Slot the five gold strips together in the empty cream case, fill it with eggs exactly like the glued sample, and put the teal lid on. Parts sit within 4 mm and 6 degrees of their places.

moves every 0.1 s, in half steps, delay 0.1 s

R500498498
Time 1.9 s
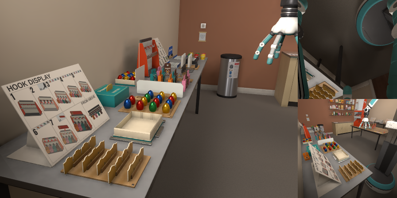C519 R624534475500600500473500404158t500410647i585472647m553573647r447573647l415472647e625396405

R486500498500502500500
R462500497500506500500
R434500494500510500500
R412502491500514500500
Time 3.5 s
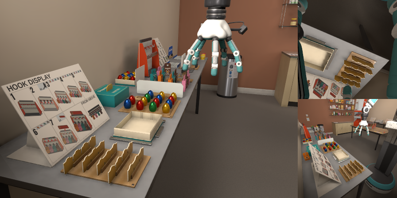C519 R548536445500600500428501431158t500410647i585472647m553573647r447573647l415472647e596397396

R423504410498526500500
R427502406498526502500
R433502402500526502500
R439502398500526502500
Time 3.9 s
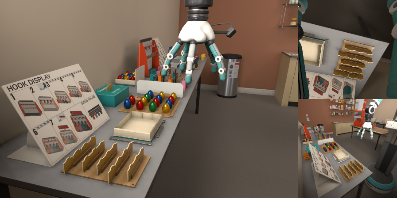C519 R533537427501600500417501444158t500410647i585472647m553573647r447573647l415472647e588398389

R445502394498526502500
R451502392498526502500
R457502389498526502500
R463502387498526500500
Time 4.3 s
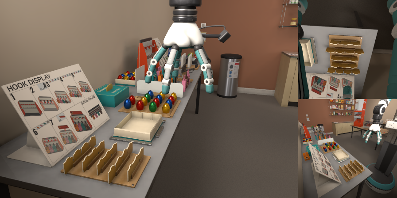C519 R519538400500600501407501464158t500410647i585472647m553573647r447573647l415472647e582398379

R471502385498526500500
R477502383498524502500
R485504384498524502500
R493502384498524500500
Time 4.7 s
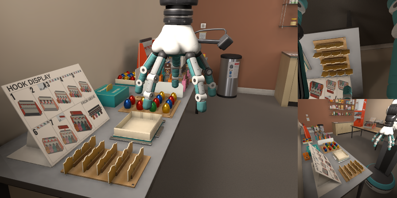C519 R513539374500600501402500482158t500410647i585472647m553573647r447573647l415472647e579399369

R500502382498524500500
R506502382498524502500
R514502382498524502500
R522502383498522500500
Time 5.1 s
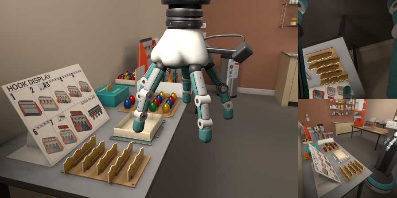C519 R513540348500600501400500501158t500410647i585472647m553573647r447573647l415472647e578399358

R527504385498522500500
R533502387498522500500
R539502393498518500500
R543502403498516500500
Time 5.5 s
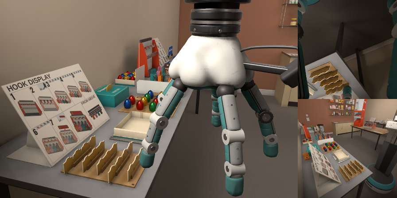C519 R519541322500600501401500517158t500410647i585472647m553573647r447573647l415472647e580400347

R538500421498514500500
R532500441498510500500
R521500465498506500500
R510498488
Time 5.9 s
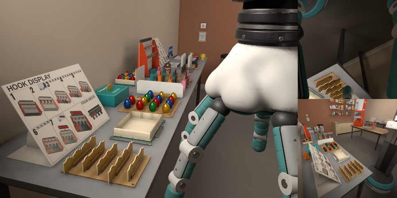C519 R527542306500600500403500526158t500410647i585472647m553573647r447573647l415472647e583400339

hold
R502498502
hold
R502498502500500500500
R502498502
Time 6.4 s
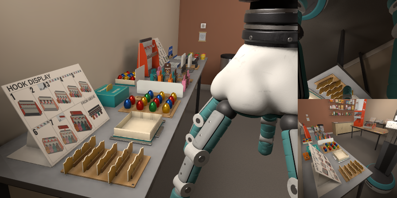C519 R527541305500600500404500527158t500410647i585472647m553573647r447573647l415472647e583400338

B502496500
B506489500
B511482500
B515475500
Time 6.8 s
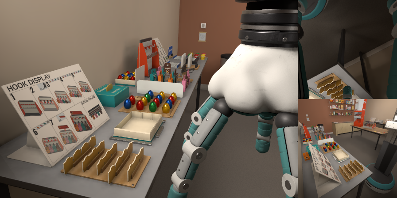C519 R527541308500600500404500527158t500410647i585472647m553573647r447573647l415472647e583400340

B518469500
B521463501
B524457501
B527452500
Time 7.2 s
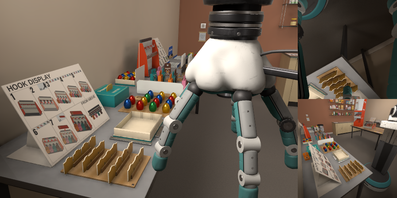C519 R523541322500600500404500527158t500410647i585472647m553573647r447573647l415472647e579400355

B529449500
B531446500
B533443501
B534441501
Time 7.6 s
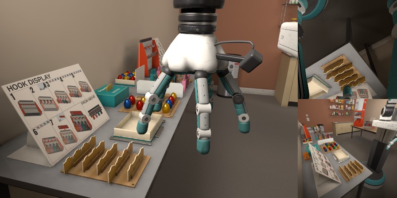C519 R516541350500600500404500527158t500410647i585472647m553573647r447573647l415472647e573400380

B535439500
B535439500
B534440501
B533442501
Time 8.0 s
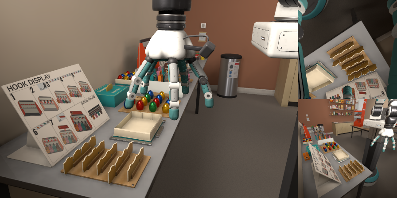C519 R508541380500600500404500526158t500410647i585472647m553573647r447573647l415472647e565400410

B532444500
B530447500
B528450500
B526455501
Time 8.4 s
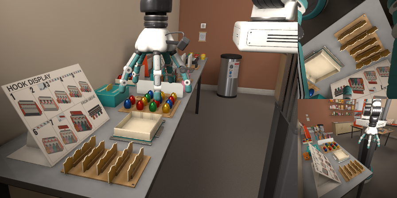C519 R502542404500600500404500526158t500410647i585472647m553573647r447573647l415472647e558400437

B523460501
B520466500
B516472500
B512479500
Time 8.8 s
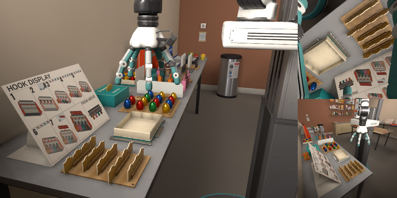C519 R497541426500600500404500526158t500410647i585472647m553573647r447573647l415472647e553400457

B508485500
B504492500
hold
hold
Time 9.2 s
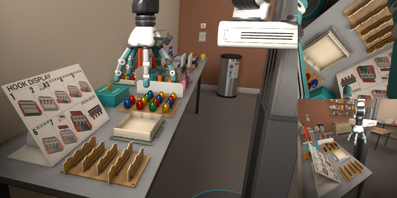C519 R496541432500600500403500526158t500410647i585472647m553573647r447573647l415472647e552400465

hold
R502504504
R502514506e500516500
R502526504e502530500
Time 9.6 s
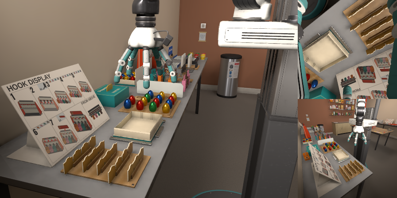C519 R496542432500600500403500526158t500410647i585472647m553573647r447573647l415472647e551400465

R502536500e500540500
R502544500e496544496
R502550502e494546496
R502544502e496544498
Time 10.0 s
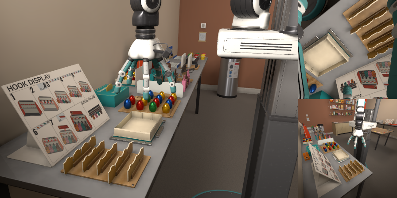C519 R496552432500600500404500526158t500410647i585472647m553573647r447573647l415472647e551408465

R502538502e500542498
R504536502e500540500
R504538502e498540498
R502538500e498540498
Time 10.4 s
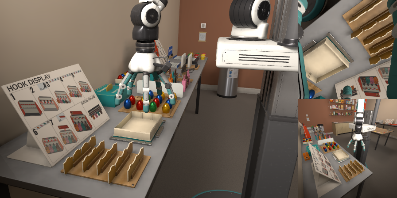C519 R496561432500600500404500526158t500410647i585472647m553573647r447573647l415472647e551418465

R502538500e498542498
R502536502e502540500
R502538502e500542500
R502540502e500542498
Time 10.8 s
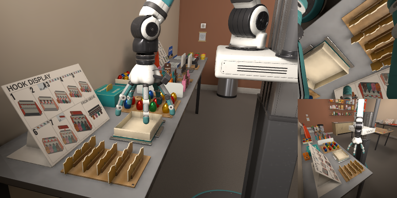C519 R496570432500600500403500526158t500410647i585472647m553573647r447573647l415472647e551426465

R502538500e500542498
R502538500e500540500
R502536502e500540500
R502538502e500540500
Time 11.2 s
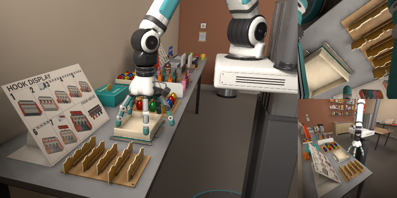C519 R496579432500600500403500526158t500410647i585472647m553573647r447573647l415472647e551436465

R502538502e500542500
R502534502e504540502
R502522502e506532502
R504510500e504516502
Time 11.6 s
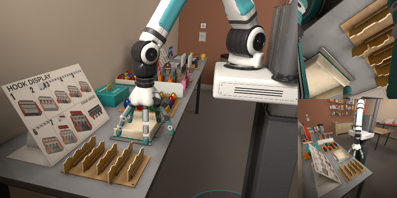C519 R496587432500600500403500526158t500410647i585472647m553573647r447573647l415472647e551444465

hold
R502498502
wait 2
Rt500501500i503499499m499499500r501499500l497499499
Rt500504500i513496493m497495501r503495501l487496493
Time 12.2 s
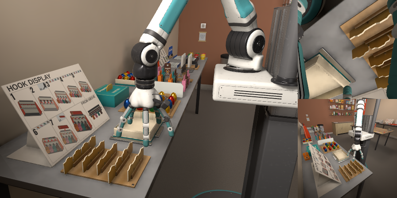C519 R496588432500600500403500526158t500410647i586472647m553573647r447573647l414472647e552446465

Rt500526507i514495492m490486505r510486505l486495492
Rt500528507i513496492m490486505r510486505l487496492
Rt500528505i512496492m489486504r511486504l488496492
Rt500529501i512496491m489485502r511485502l488496491
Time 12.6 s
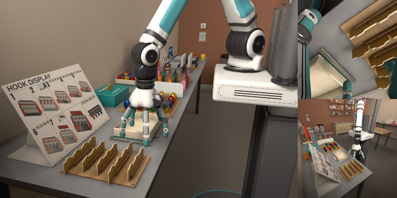C519 R496588432500600500404500526127t500435653i600468639m544560651r456560651l400467639e552446465

Rt500528499i510497491m489485501r511485501l490497491
Rt500528497m489485501r511485501
Rt500520495m490485499r510485499
Rt500514494m490486498r510486498
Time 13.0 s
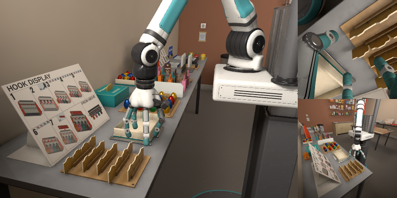C519 R496588432500600500403500526076t500469652i609464631m531543653r469543653l391464631e552446465

Rt500508495m490486497r510486497
Rm490487497r510487497
Rm491488497r509488497
Rm492489497r508489497
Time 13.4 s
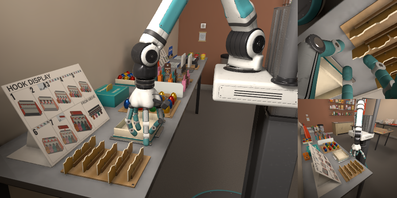C519 R496588432500600500403500526042t500480646i609465631m519527650r481527650l391465631e552446465

Rm494491497r506491497
R504498502
Rm498497499r502497499
hold
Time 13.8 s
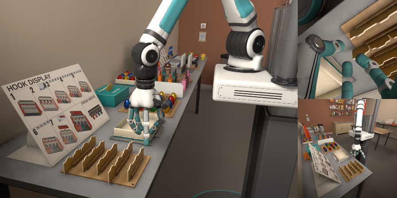C519 R496588432500600500404500526026t500480646i609465631m513517647r487517647l391465631e552446465

R502498502
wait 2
R486498490
R467498475
R449498462500502500500
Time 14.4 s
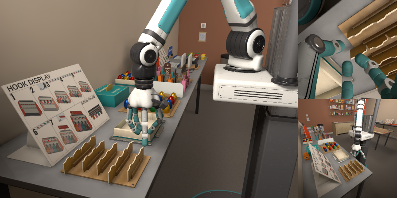C519 R495588431500600500404500526024t500480646i609465631m512516647r488516647l391465631e551447465

R439502456
R439512456
R447522462500502502500
R467530475
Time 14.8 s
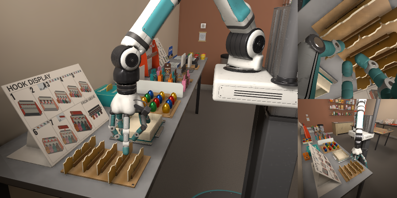C519 R481590421500600500404500527024t500480646i609465631m512516647r488516647l391465631e543454460

R486530490
R498518498
hold
hold
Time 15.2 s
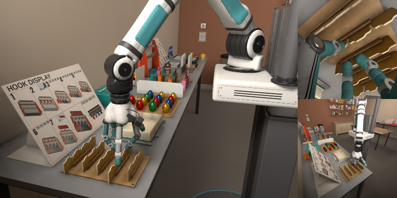C519 R477595418500600500404500528024t500480646i609465631m512516647r488516647l391465631e539460456

R502520500
R500542500498502500500
R500546500
R502536502
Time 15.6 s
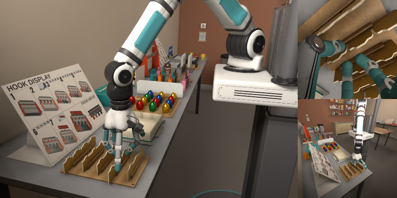C519 R477601418500600500404500529024t500480646i609465631m512516647r488516647l391465631e536462455

R504520502
hold
hold
hold
Rt500507501m495494500r505494500
